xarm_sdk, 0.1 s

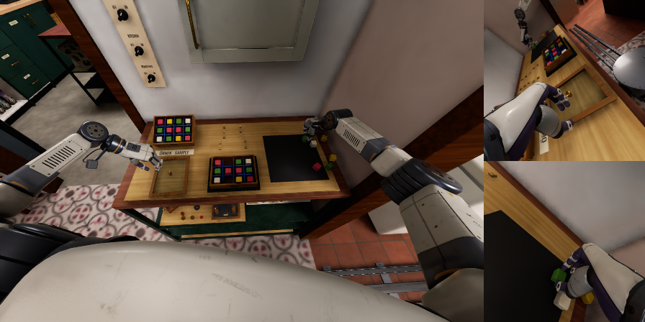R 753 -191 47, 0 0 -100, 94 35 0, 12, tips 15 27 125, 15 64 126, 6 44 73, -10 41 65, -22 39 59. L 412 459 70, 0 0 -100, -32 95 0, 25, tips 14 -27 124, 24 -67 125, 7 -67 126, -10 -40 66, -21 -39 60. Base. Camera 121 14 643, 57 11 -81, 20 -98 0
right.set_servo_cartesian([753.0, -190.9, 46.7, -179.9, 0.0, 110.7])
right.set_gripper_position(108)
right.move_thumb(14.9, 26.7, 124.7)
right.move_index(15.2, 63.9, 126.0)
right.move_middle(6.2, 43.8, 73.4)
right.move_ring(-10.1, 40.5, 65.2)
right.move_little(-21.6, 39.1, 58.8)
left.set_servo_cartesian([411.9, 459.3, 69.6, -180.0, 0.2, -161.5])
left.set_gripper_position(224)
left.move_thumb(14.5, -26.7, 124.3)
left.move_index(23.7, -67.1, 125.4)
left.move_middle(6.8, -67.0, 125.6)
left.move_ring(-9.7, -39.9, 66.3)
left.move_little(-21.2, -38.8, 59.8)
base.move(0.0, 0.0, 0.0)

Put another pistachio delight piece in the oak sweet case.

right.set_servo_cartesian([753.0, -190.9, 53.6, -179.9, 0.0, 110.6])
right.set_gripper_position(0)
right.move_thumb(15.9, 32.2, 123.0)
right.move_index(16.3, 58.3, 123.5)
right.move_middle(6.2, 43.7, 71.0)
right.move_ring(-10.1, 40.5, 62.6)
right.move_little(-20.6, 39.1, 55.8)
left.set_servo_cartesian([412.0, 459.2, 69.6, -180.0, 0.2, -161.5])
left.set_gripper_position(227)
left.move_thumb(14.6, -26.5, 124.3)
left.move_index(23.7, -67.7, 125.4)
left.move_middle(6.8, -67.1, 125.6)
left.move_ring(-9.8, -39.9, 65.6)
left.move_little(-21.0, -38.7, 59.8)
